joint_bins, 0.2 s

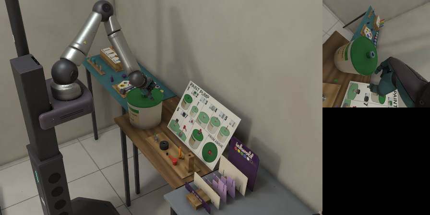R joints -26 60 -43 121 -53 -68 -6, 506 5 244, 46 -17 -87, 36 93 1, 20, tips 15 22 125, 15 70 125, 7 44 74, -9 40 65, -21 39 59. Torso joints 870. Base. Camera -455 -1517 1439, 46 68 -58, 83 -56 0

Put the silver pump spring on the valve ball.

144 148 137 126 149 122 121 43 128 132 127 128 127 127 128 128 128 128 128 128 128 128 128 128 128 128 128
